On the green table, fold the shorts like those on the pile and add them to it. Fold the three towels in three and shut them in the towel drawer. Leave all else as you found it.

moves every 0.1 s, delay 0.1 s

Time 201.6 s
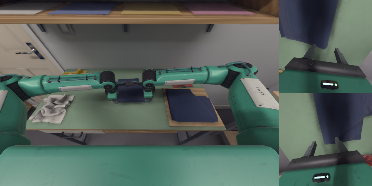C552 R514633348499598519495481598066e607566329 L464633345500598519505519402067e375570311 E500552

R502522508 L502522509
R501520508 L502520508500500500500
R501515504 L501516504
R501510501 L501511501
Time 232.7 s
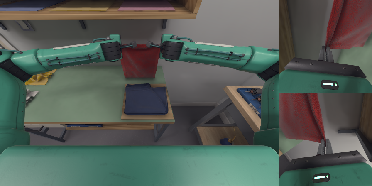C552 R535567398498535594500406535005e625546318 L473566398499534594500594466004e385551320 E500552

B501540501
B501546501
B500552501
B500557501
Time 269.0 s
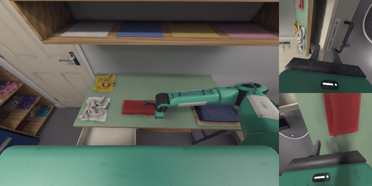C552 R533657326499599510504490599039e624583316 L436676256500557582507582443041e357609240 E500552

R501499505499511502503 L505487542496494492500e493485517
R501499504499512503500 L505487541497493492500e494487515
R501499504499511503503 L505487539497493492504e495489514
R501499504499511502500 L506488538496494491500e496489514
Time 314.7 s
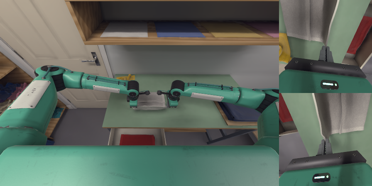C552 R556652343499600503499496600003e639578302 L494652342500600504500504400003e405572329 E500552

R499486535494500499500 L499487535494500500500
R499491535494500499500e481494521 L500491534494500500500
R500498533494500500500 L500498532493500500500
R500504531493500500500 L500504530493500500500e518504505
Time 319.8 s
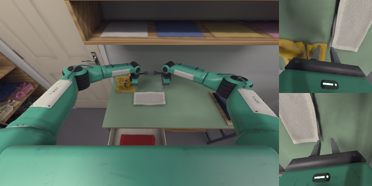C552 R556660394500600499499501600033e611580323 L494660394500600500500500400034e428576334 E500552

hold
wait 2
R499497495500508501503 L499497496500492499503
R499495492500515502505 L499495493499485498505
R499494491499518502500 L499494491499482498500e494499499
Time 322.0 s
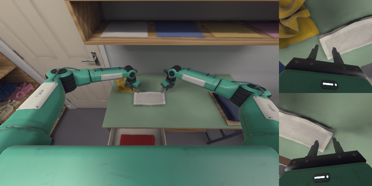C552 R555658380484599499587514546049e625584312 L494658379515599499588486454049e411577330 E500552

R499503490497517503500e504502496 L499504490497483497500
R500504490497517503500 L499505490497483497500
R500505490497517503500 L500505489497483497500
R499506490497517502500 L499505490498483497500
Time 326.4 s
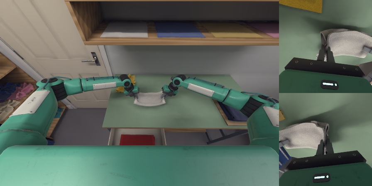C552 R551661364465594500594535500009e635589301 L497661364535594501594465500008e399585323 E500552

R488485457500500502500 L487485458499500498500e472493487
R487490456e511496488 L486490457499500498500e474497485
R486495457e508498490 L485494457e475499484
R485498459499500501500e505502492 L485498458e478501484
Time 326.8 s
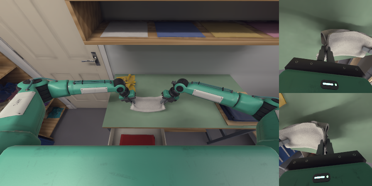C552 R546655347463593501593537500009e641587296 L491655347537593501593463500008e387581318 E500552

R483501457e503505493 L484501458e478502483
R482501456 L482501457e477501481
R482501457 L482501457e478501480
R482501458 L482501458e478502479
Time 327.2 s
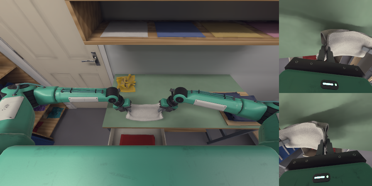C552 R539655329463593500593537500009e643588292 L484655329537593501593463500008e377581310 E500552

R484501460 L484502460e483503481
R486502462 L487503462e484504482
R489503465500500500500 L489503465e488504484
R491505468500500499500 L490504468500500501500e490505486
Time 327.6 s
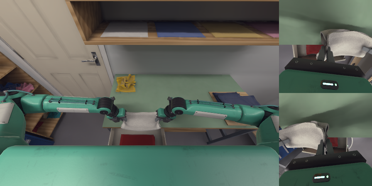C552 R532656312463593500593537500009e643592291 L478657313537593500593463500008e369582301 E500552

R492506471 L492506470e493506488
R492509471500500499500 L493508472500500501500
R493510472 L493510473
R494511475500500499500 L493511474500500501500
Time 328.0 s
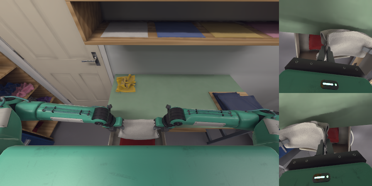C552 R529660300464593500593536500009e641597289 L475660300536593500593464500008e365585296 E500552

R495512476 L495513475500500501500
R496512479500500499500 L497512479
R498507487 L498507487
L499502495
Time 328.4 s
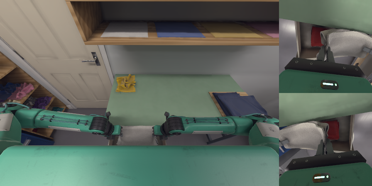C552 R527665291465594500594535500009e639604287 L473665291535594500594465500008e364590291 E500552

R500500499
hold
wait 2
R501500499 L501499499
L502500499
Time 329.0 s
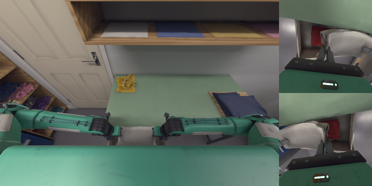C552 R527665291465594500594535500009e638605286 L473665291535594500594465500008e364590290 E500552

hold
hold
hold
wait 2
R500510493500500498500 L499510493500500502500
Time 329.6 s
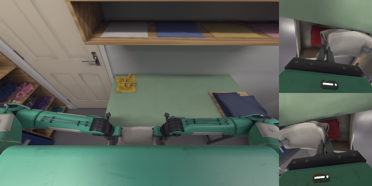C552 R527665291465594500594535500009e638604286 L473665291535594500594465500008e364591291 E500552

R500521488500500497500 L499521488500500503500e508512502
R499526488500500497500 L499526487500500504500
R499526491500500496500 L499526491500500504500
R500527494500501496500e490511501 L500526494500500504500
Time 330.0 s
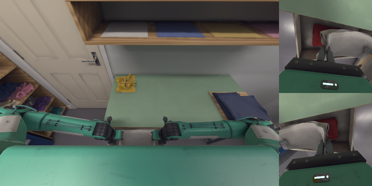C552 R527674287469595500595531500009e636609285 L473674287530595500595470500008e366595291 E500552

R500527497501501496500 L500527497500500504500
R501527499501500495500 L499527499500500505500
R501527499500500495500 L499527499501500505500
R500526499500500495500 L500526499501500505500e515513506
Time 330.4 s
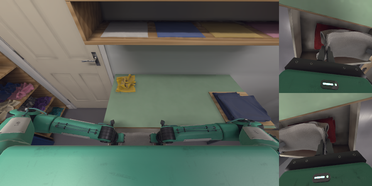C552 R527686286476597500597524500009e632614285 L473686286524597500597476500008e371602291 E500552

R500524499500500495500 L500524499500500505500
R501522500500500496500 L500522500500500504500
R501520500500500497500 L500520500500500504500
R500517501500500498500 L500517500500500503500
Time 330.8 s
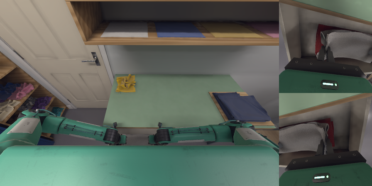C552 R527697286482598500598518500009e627619284 L473697286519598500598481500008e376607293 E500552

R500515501500500498500e493504504 L499515501500500503500
R500509501 L500509501
hold
hold
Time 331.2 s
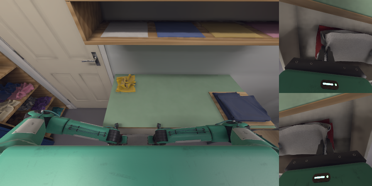C552 R527702286484599500599516500009e625621285 L473702287516599500599484500008e379610293 E500552

L499499499
hold
hold
R501500499500500498509 L500500499500500502510
R501500499500500497510 L500500499500500503509
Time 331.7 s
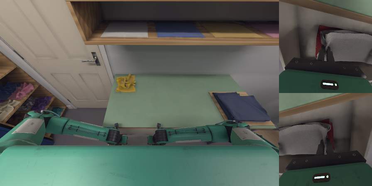C552 R527702287484599500599516500009e625621285 L473702287516599500599484500008e379610293 E500552

R501500500500500497505 L499500500500500504500
R501500500500500497505 L499499500500500503507
R500500499500500497500 L500499499500500503500
R501499498500500496500 L499500499501500503500
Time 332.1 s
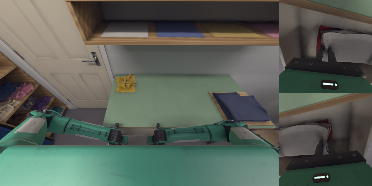C552 R527702287488599500599512500024e623621286 L472702287511599500599489500019e381611294 E500552

R504499499501500496500 L496500499501500504500
R507499499501500496500 L492500499500500504500
R511500499500500496500 L489499499500500504500e499495503
R514500499500500496500 L487499500500500504500e497494503
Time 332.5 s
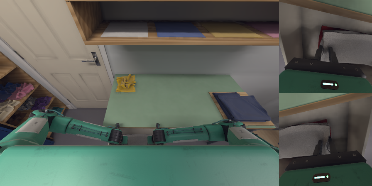C552 R529702286494600500600506500024e622622287 L471702287506600500600494500024e382611295 E500552

R513500499500500496500 L488499499500500504500
R510498499500500497500 L490499499500500504500
R505493500500500498500 L495494499
R502487500500500499503 L498487500500500501503
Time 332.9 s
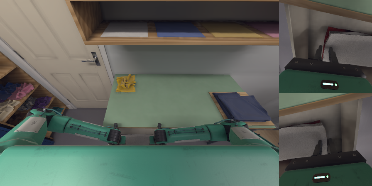C552 R534702286499600500600501500024e624621287 L466702287501600500600499500024e381610296 E500552

R500477499 L500476500
R499468499e504490508 L501468499e495487506
R499460499e504488511 L501460499e494484508
R499459499e503489510 L501459499e494484508
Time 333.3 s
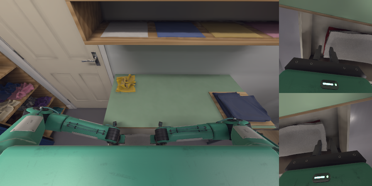C552 R534693287500600500600500500027e625618288 L465693287500600500600500500027e379606297 E500552

R499473499 L501473499
L501490499
R500499499
hold
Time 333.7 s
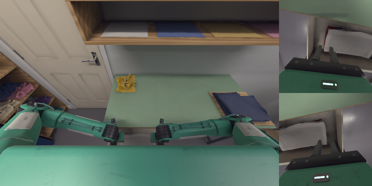C552 R534681286500600500600500500027e626615291 L466681287500600500600500500027e377602299 E500552

R499496500500499500503 L500496500500501500503
R498481502500495500500 L498480502500505500500
R496464505500491500500 L496464506500509500500
R494458509500489500500 L495459509500512500500e492470511
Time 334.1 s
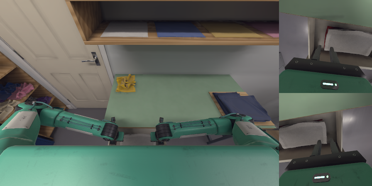C552 R533676287500600500600500505030e626614292 L465676288500600500600500495030e376600299 E500552

R493460511500488500503 L495460512500513500503e493469511
R492468513500488500500 L494468514500512500500e493471508
R492477515500488499500 L494477515500512500500
R490484519500486499500 L494484519500514500500
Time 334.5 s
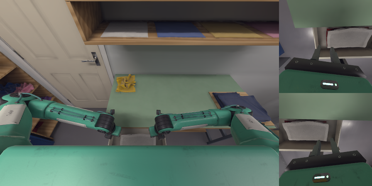C552 R530661293499600500597500522033e623608301 L463661293500600500597500477033e373588303 E500552

R489491523501485499500e488486521 L494490523501516501500
R487493528501484500500e488484521 L494494529502516501500
R486494533501484500500 L494495533501516501500
R484495538502484500500 L493495538501517501500
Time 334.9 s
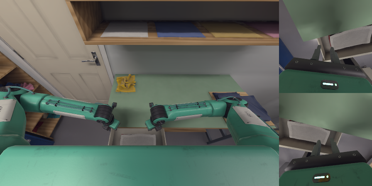C552 R525657304500600501590499544033e618602309 L460657304499600502589501455033e371579304 E500552

R482495541502484500500 L493495541502517500500
R481495544502483499500 L493495544502517500500e500481505
R481495546502484499500 L493495545501516501500
R481496548501484500500 L494496547502517501500
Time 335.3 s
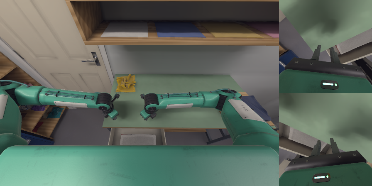C552 R517655322501600504576497565033e611596317 L457655323500600504575503434033e370572306 E500552

R482497547501484500500 L494497547502517500500
R481497547502484500500e477486517 L494497547502517500500
R481497546502483500500 L495497546502516501500
R483498543502483500500 L496498543502516501500e512493512
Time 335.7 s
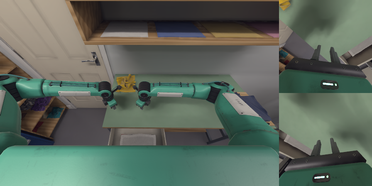C552 R509654342500600505559496581033e602590324 L454654343500600506556504418033e372567308 E500552

R485498540502484500500 L496498540501516501500
R486499538502485499500 L496498538502516501500
R486501536502487499500 L496500536502515501500
R486504535502487499500 L497501536502514501500
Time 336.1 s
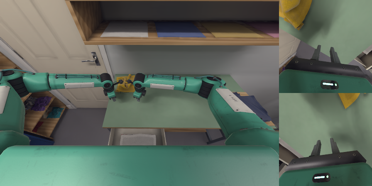C552 R502654360500600507538494592033e592586329 L452654360500600507535507407033e376565312 E500552

R488505535502487499500 L497502535502514501500
R489507534503487499500 L497503534502514501500e516501512
R488508534503487499500 L497504534502514501500
R488510533502487499500 L498504534502514501500
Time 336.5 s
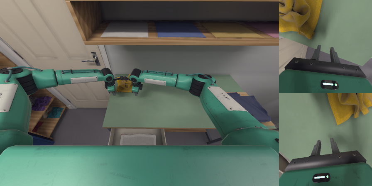C552 R496657375500600509520491598033e582586332 L450656376501600509515509402033e381565316 E500552

R489511532502487499500 L498505532502514501500
R489512531502487499500 L498505532502514501500
R491512529502488499500 L499505529502513501500
R495507518502493500500 L500503518502508501500
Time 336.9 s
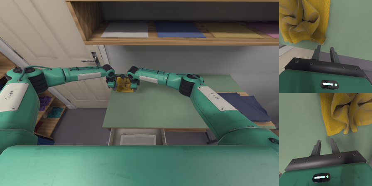C552 R491663389500599511500489599033e569586332 L449659390502599511494511401033e388568320 E500552

R499502505
L501498499
hold
hold
